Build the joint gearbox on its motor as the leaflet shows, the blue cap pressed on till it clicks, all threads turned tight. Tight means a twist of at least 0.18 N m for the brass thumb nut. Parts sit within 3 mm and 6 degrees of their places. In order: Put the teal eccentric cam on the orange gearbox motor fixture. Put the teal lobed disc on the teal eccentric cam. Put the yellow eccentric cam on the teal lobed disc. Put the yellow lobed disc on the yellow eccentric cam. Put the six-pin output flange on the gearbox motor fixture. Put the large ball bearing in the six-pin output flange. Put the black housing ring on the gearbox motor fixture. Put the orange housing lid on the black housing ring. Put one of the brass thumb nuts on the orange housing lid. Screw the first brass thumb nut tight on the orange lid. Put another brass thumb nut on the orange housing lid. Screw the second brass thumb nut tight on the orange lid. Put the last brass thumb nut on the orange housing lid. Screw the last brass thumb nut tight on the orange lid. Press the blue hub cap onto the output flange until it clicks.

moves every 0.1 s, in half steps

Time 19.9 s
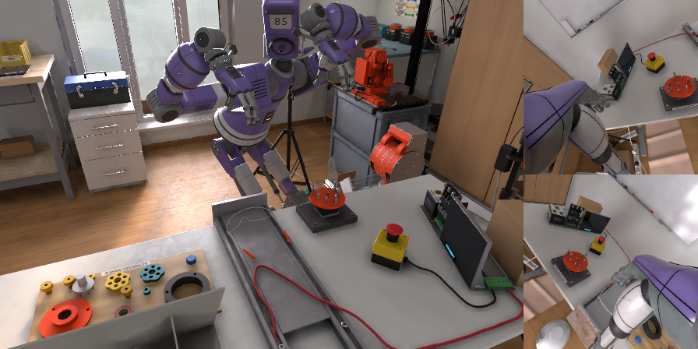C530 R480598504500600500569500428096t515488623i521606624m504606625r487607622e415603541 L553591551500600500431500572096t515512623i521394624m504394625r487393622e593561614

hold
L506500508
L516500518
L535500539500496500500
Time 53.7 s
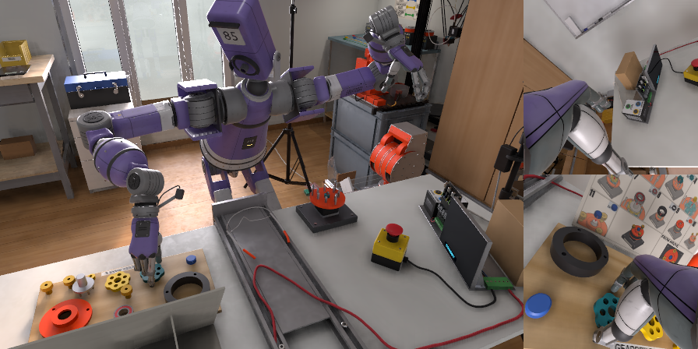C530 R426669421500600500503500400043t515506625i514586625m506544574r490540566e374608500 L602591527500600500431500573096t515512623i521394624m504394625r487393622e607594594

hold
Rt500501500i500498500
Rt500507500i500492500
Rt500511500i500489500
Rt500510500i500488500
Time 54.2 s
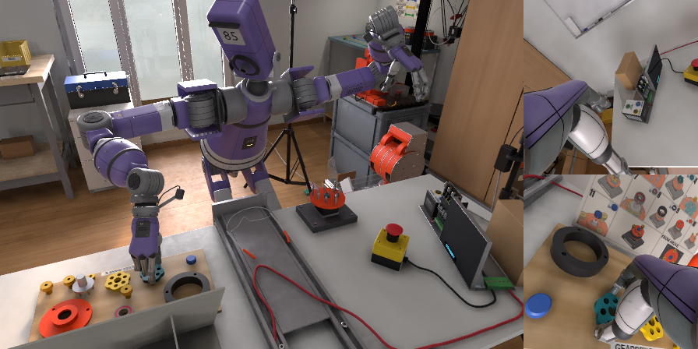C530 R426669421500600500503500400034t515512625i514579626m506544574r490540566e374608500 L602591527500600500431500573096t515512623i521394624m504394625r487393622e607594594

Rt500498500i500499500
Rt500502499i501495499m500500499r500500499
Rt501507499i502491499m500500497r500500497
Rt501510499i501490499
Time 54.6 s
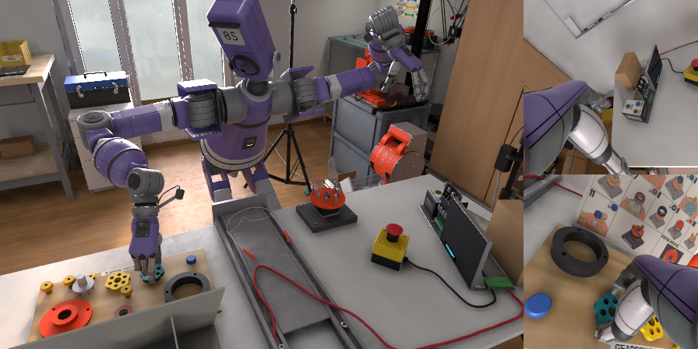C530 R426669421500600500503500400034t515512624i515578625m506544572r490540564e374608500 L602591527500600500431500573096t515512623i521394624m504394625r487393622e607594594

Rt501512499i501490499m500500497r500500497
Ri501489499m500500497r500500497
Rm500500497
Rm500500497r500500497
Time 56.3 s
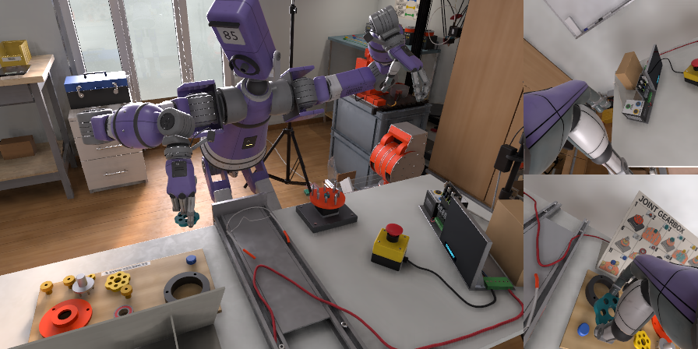C530 R453635435500600499516499401034t515512624i515577626m506545562r490542556e381600490 L602591527500600500431500572096t515512623i521394624m504394625r487393622e607594594

R619502562503474500500e553466441
R618500561502472499500
R620502564502470499500
R620502564502470499500
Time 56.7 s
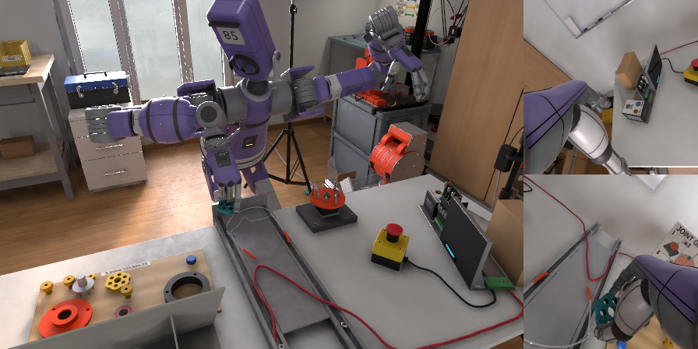C530 R478636448500600500535500406034t515512624i515577626m506545562r490542556e394593478 L602591527500600500431500572096t515512623i521394624m504394625r487393622e607594594

R622500563500470500500e593466441
R619500562500470500500e602462449
R620500564502470499500e610466456
R619498562500472497500e613474463
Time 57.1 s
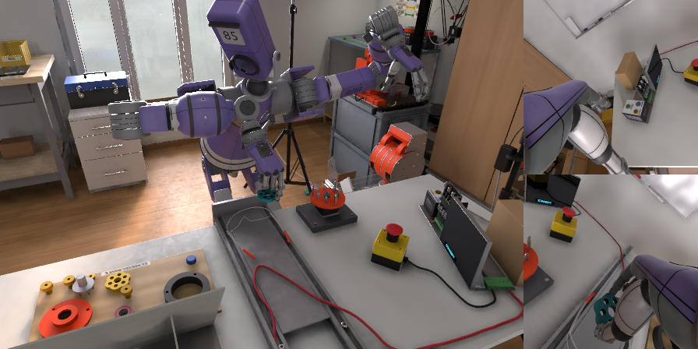C530 R503636461499600500554500416034t515512624i515577626m506545562r490542556e415586466 L602591527500600500431500572096t515512623i521394624m504394625r487393622e607594594

R618500561500474497500e619484471
R622500563500476500500e628482479
R619502562502480499500e627486491
R614504559500482497500e621492500
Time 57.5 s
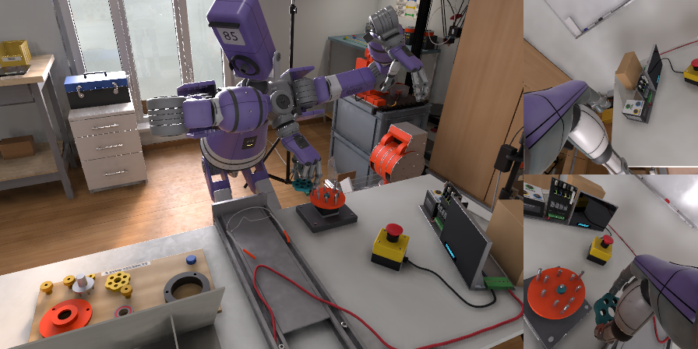C530 R528636474499600500568501426034t515512624i515577626m506545562r490542556e441582462 L602591527500600500431500572096t515512623i521394624m504394625r487393622e607594593

R600514551500486497500e608504505
R572530538t502511499r500501500e585510508
R543542523e554520504
R520540510499500498500
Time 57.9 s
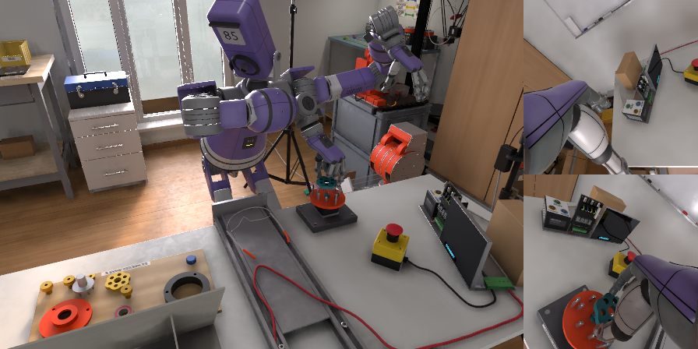C530 R544641482500600500572500431034t516512624i515577626m506545562r490543556e459584463 L602591527500600500431500572096t515512623i521394624m504394625r487393622e607595593

R507528502
R499514498
hold
hold
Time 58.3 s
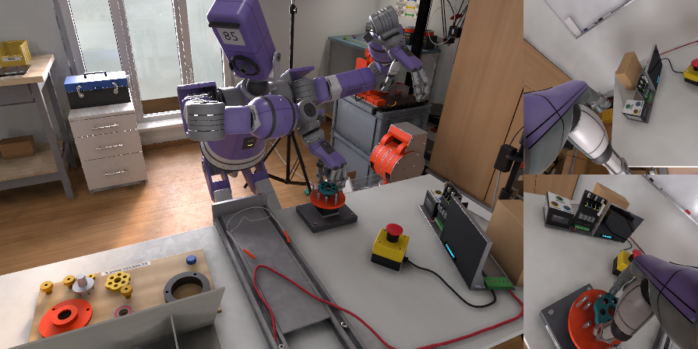C530 R545645482500600500572500431034t516512624i515577626m506545562r490543556e461586463 L602591527500600500431500573096t515512623i521394624m504394625r487393622e607595593

hold
R501502502498498501500
R501506502495496504500
R501510502494496505500
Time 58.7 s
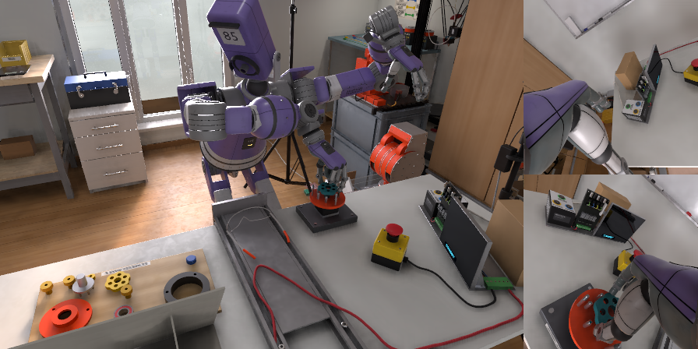C530 R545646482499600498574499432034t516512624i515577626m506545562r490543556e461586463 L602591527500600500431500573096t515512623i521394624m504394625r487393622e607595593

R500510500495498504500
R500512500
R500512500
R500512500t499511499
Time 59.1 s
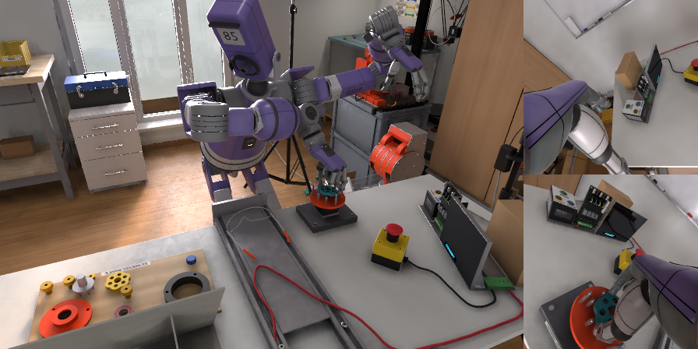C530 R545648482498600496574499433034t517512624i515577626m506545562r490543556e463587463 L602591527500600500431500573096t515512623i521394624m504394625r487393622e607595593

R500512500
R500512500
R500510500
R500510500
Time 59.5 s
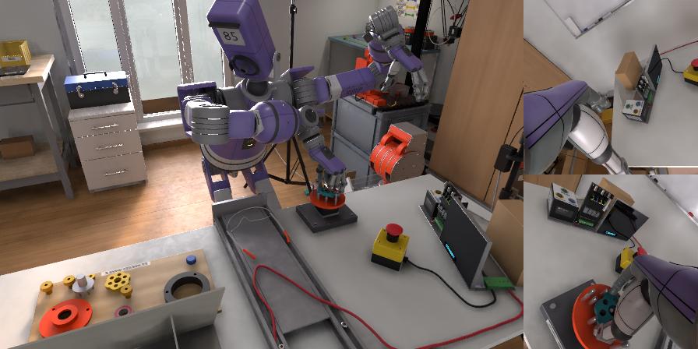C530 R545650483498600496574499433034t516512624i515577626m506545562r490543556e463588463 L602591527500600500431500573096t515512623i521394624m504394625r487393622e607595593

R500512497
R500514497
R500498500
hold
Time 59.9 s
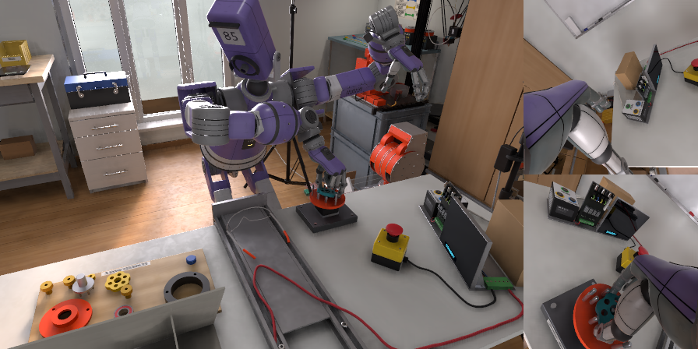C530 R545650483498600496574499433034t516512624i515576626m506545562r490543556e463589462 L602591527500600500431500573096t515512623i521394624m504394625r487393622e607595593

hold
R499500498
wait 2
Rt500506500i500495499
Rt500501500i500499500
Rt500499500i500501500
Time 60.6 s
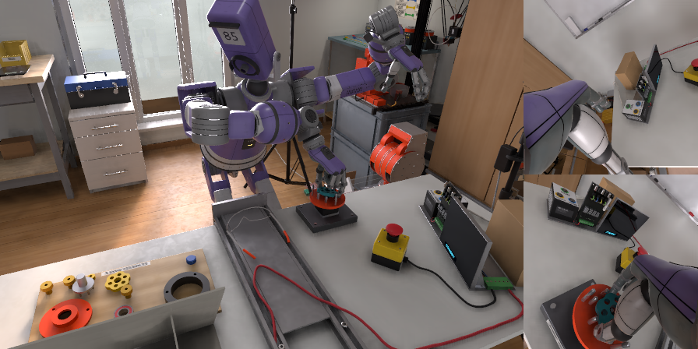C530 R545650483498600497574499433035t516511624i515577626m506545562r490543556e463589462 L602591527500600500431500573096t515512623i521394624m504394625r487393622e607595593

Rt500498500i500501500
Rt500498500i500502500
Rt499497500i500503500
hold
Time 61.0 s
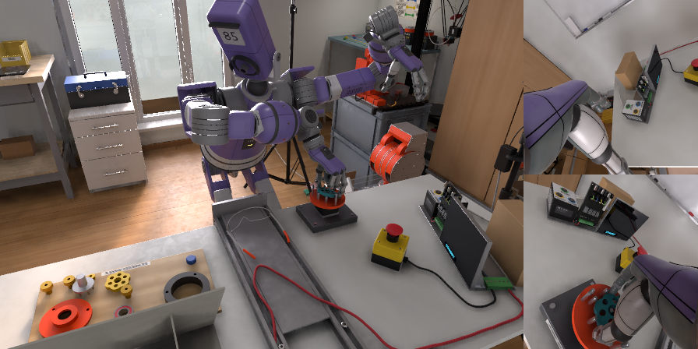C530 R544650482498600496574499432039t516508624i515580626m506545562r490543556e463589462 L602591527500600500431500573096t515512623i521394624m504394625r487393622e607595593

Rt500499500i500502500m500500501
Rt500502500i500503500m500499505r500498504
Rt500503500i500502500m500498507r500497506
Rm500498508r500497507
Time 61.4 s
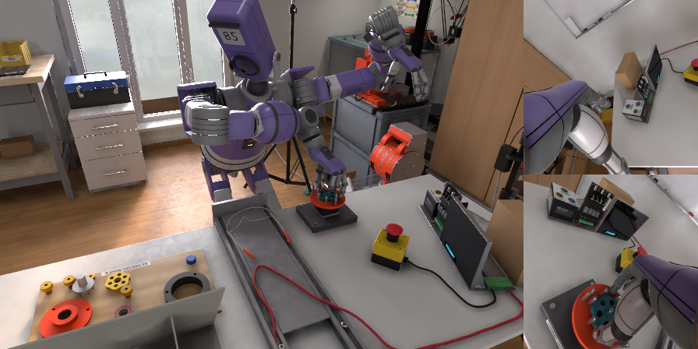C530 R545650482498600496574499433038t516510624i515583626m506543568r490541561e463589462 L602591527500600500431500573096t515512623i521394624m504394625r487393622e607595593

Rm500500506r500499506
Rm500501505
Rt500505500i500495500r500500503
Rt500510500i500490500r500500501
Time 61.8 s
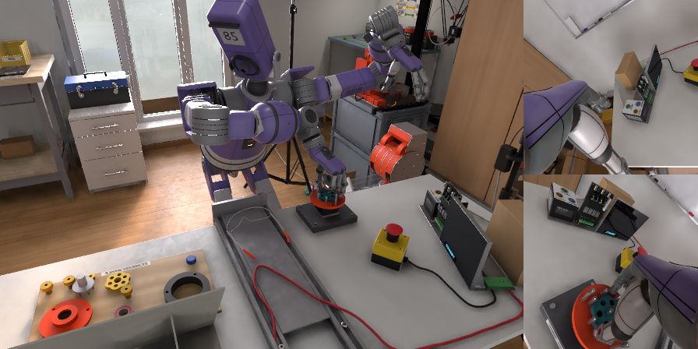C530 R545650482498600496574499433034t516512624i515580626m506544574r490540566e463589462 L602591527500600500431500573096t515512623i521394624m504394625r487393622e607595593

Rt499507500i499493500
Rt499505499i500496499m500500499
Rt500510499i501492499m500500497r500500497
Rt500511498i501491498
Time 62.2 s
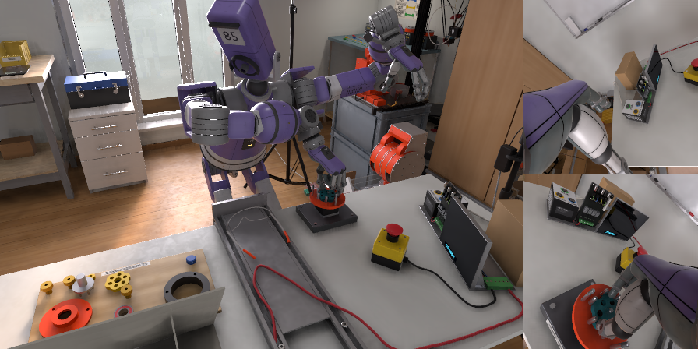C530 R544650483498600497574499433023t515520624i516571625m506544572r490540564e463589462 L602591527500600500431500573096t515512623i521394624m504394625r487393622e607595593

Rt501509499i501492499m500500497r500500497
Rm500500497r500500497
Rm500500497
Rm500500497r500500497
